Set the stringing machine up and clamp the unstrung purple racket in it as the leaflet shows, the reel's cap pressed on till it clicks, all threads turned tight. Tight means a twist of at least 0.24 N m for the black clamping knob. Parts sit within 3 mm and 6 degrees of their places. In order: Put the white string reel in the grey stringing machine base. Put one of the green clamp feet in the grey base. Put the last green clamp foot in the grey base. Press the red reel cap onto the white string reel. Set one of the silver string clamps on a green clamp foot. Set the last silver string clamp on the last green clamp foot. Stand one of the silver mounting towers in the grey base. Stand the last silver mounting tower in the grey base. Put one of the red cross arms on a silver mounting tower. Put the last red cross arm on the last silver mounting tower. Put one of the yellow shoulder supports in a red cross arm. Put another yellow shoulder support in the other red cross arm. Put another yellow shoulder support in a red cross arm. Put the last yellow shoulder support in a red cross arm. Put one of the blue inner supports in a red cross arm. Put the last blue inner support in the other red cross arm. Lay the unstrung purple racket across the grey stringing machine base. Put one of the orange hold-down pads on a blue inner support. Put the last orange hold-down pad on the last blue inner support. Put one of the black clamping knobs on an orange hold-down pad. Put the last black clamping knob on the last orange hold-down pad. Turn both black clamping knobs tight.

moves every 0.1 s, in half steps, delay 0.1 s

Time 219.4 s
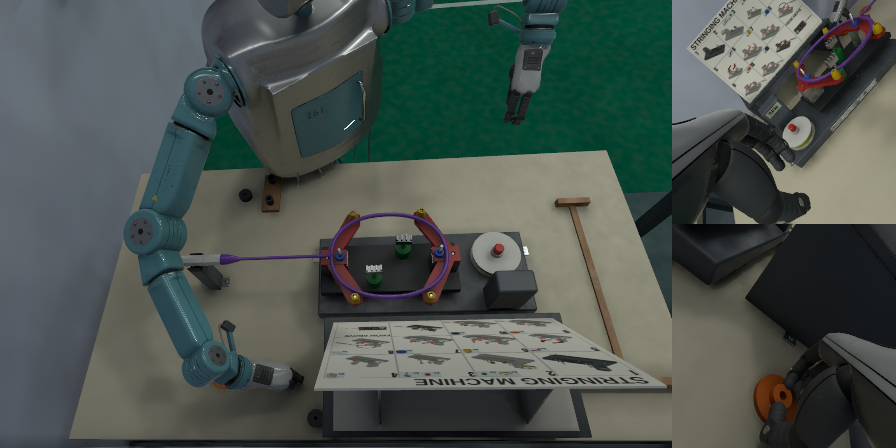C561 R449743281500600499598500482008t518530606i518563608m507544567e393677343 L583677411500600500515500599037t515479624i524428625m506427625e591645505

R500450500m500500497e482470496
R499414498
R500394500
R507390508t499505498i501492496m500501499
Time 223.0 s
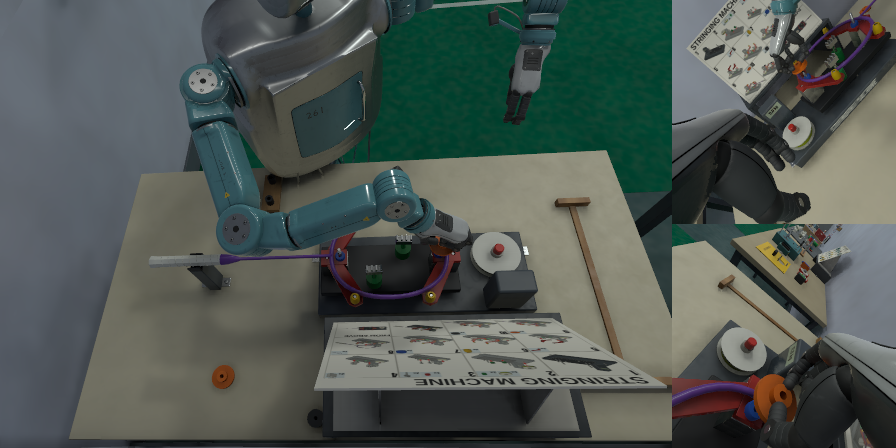C561 R539697339501600498598499482009t518530606i518563608m507545563e445667336 L583677411500600500515500599037t515479624i524428625m506427625e591645505

R500510500
R500510500
hold
R500502500
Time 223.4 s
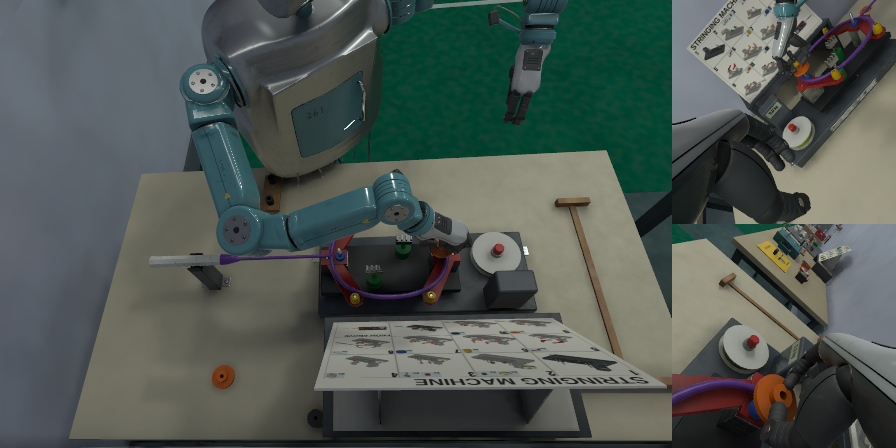C561 R539699339501600498598499482009t518530606i518563608m507545563e445668337 L583677411500600500515500599037t515479624i524428625m506427625e591645505

hold
hold
R500514500
R500526500e494506501
R500530500t499504498i502491495
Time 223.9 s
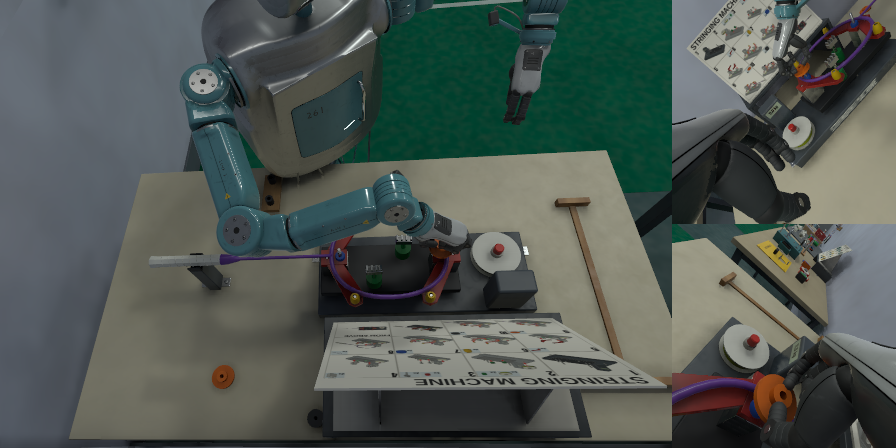C561 R539700339501600498598499482009t518530606i518563608m507545563e445669337 L583677411500600500515500599037t515479624i524428625m506427625e591645505

R500524500t499503499i501493497
R500516500t500501499i501498499
Rt500499500i500501500
Ri500502500
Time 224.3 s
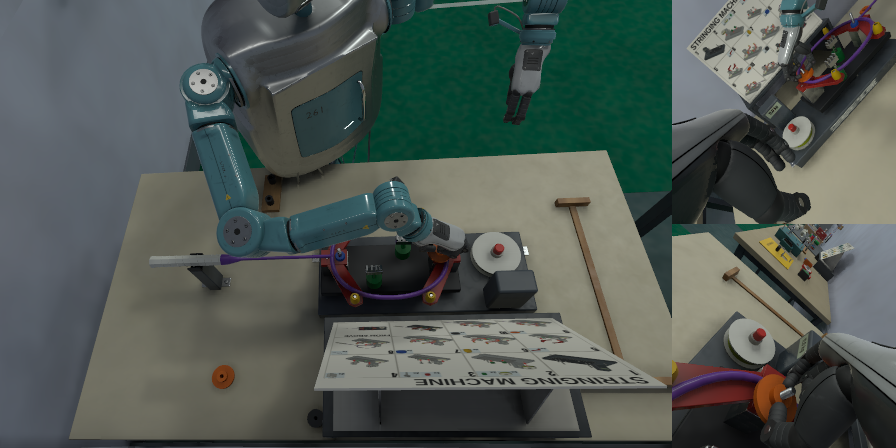C561 R539705339501600498598499482009t518530607i518563608m507545563e444671337 L583677411500600500515500599037t515479624i524428625m506427625e591645505

Rt500497500
Rt500497501i500502500
Rt499495500i499505500m500500502
Rt499497500i499505500m500499506
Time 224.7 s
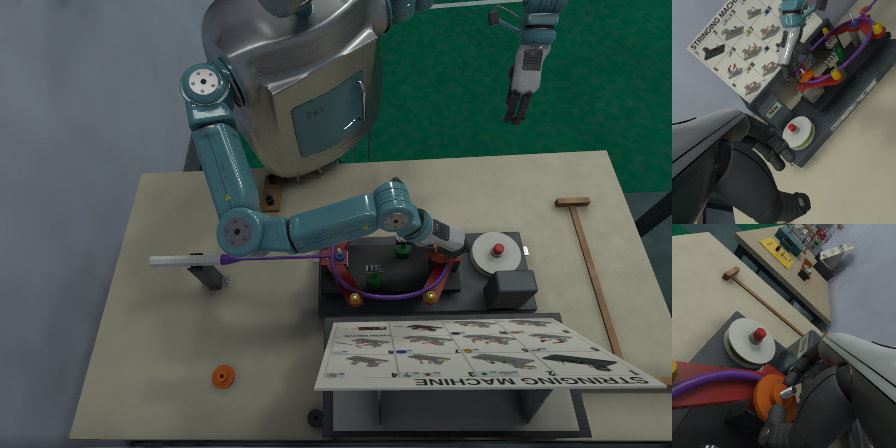C561 R539705338501600498598499482012t518527607i518565608m507545563e444671337 L583677411500600500515500599037t515479624i524428625m506427625e591645505

Ri499504500m500498507
Rm500499507
Rm500500505
Rm500501504
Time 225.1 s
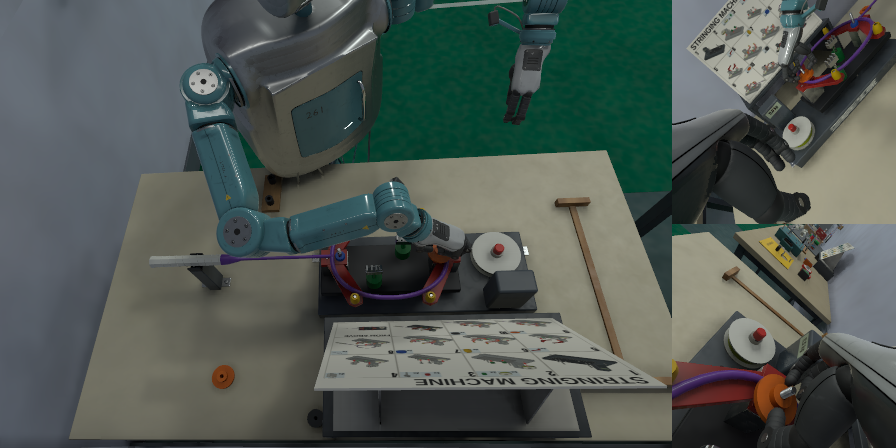C561 R539705338501600498598499482017t517524607i517570608m507543570e444671337 L583677411500600500515500599037t515479624i524428625m506427625e591645505

hold
hold
R500466500t500497500i500504500
R497428499
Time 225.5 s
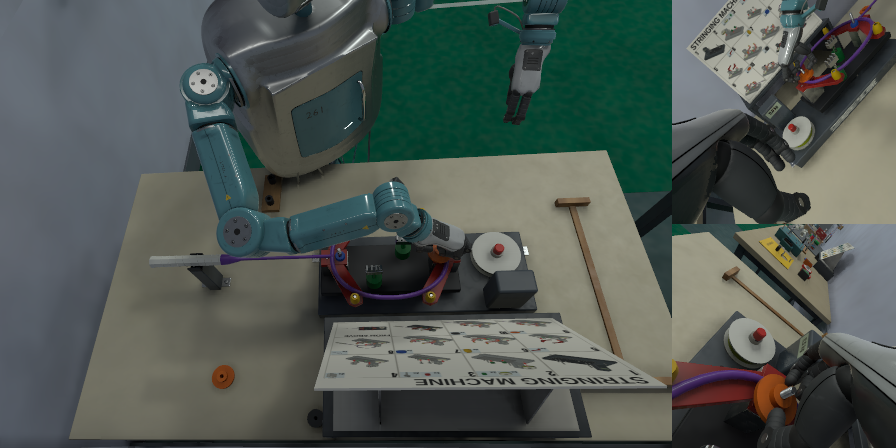C561 R539705339501600498598499482018t517524607i517570608m507544574e444671337 L583677411500600500515500599037t515479624i524428625m506427625e591645505

R490404499500502500500i500502500
R475404496500504500500
R443426488500504500500
R413460484
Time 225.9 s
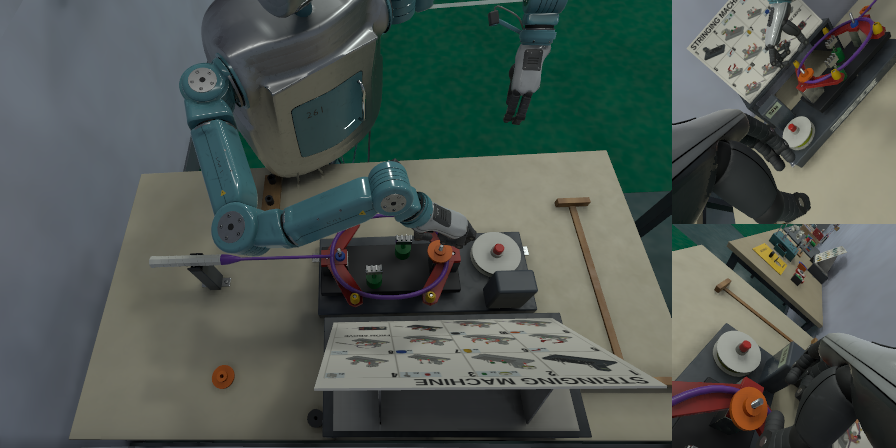C561 R537688338501600498598499481022t517521607i517573608m507544574e444663335 L583677411500600500515500599037t515479624i524428625m506427625e591645505

R396496483503504501500
R393520482503504501500e392510492
R395536481501504502500
R395542481
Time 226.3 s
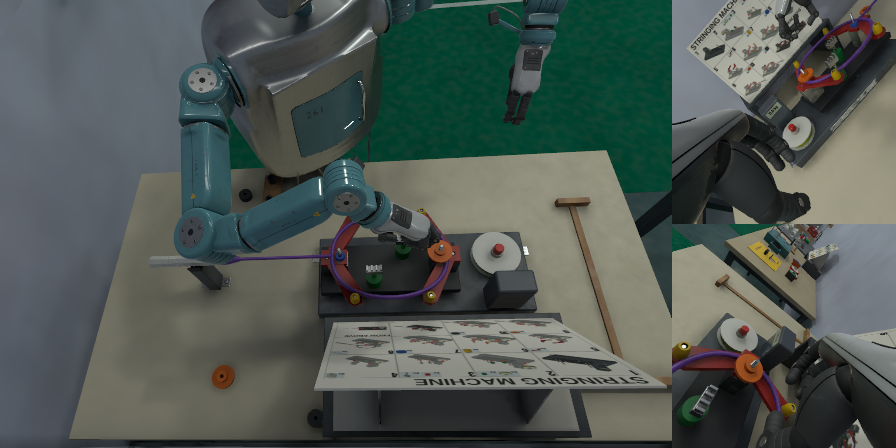C561 R517684334501600498598498478022t517521607i517573608m507544574e425662332 L583677411500600500515500599037t515479624i524428625m506427625e591645505

R398544482501502502500
R400544481503504501500
R401546475
R401544471501504502500
